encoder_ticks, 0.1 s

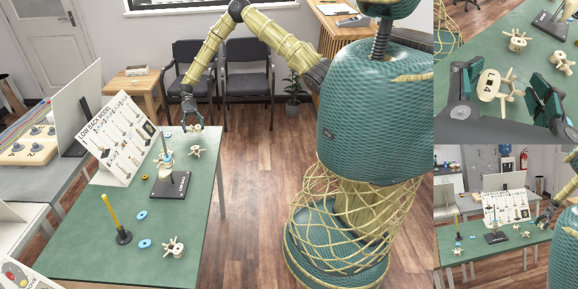R joints 149 56 -19 98 13 -59 46, 586 -542 50, 13 78 -61, 99 -16 0, 82. Torso joints 525. Base. Camera 885 669 860, -26 -76 -60, -92 38 -8
3743,2683,1829,3168,2197,1375,2574,82,525,0,0,2048

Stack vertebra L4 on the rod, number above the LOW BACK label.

3788,2655,1818,3188,2207,1370,2605,69,525,0,0,2048
